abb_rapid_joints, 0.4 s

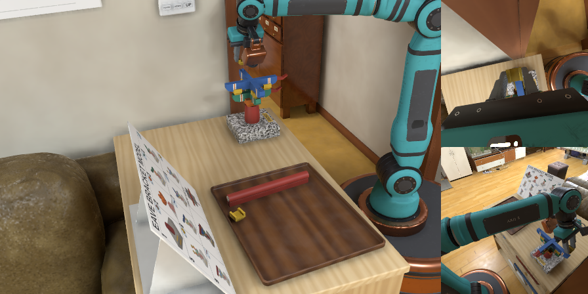R joints 20 -5 93 -24 84 -107, 568 -281 246, -2 -42 -91, -100 5 0, 31. Camera 1067 1052 764, -24 -82 -53, -95 32 -6
MoveAbsJ [20.2,-4.9,92.8,-23.6,84.3,-106.7], vmax, fine, tool0;
g_MoveTo 31.3;

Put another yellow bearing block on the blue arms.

MoveAbsJ [19.9,-5.1,94.8,-24.2,82.9,-105.3], vmax, fine, tool0;
g_MoveTo 23.2;
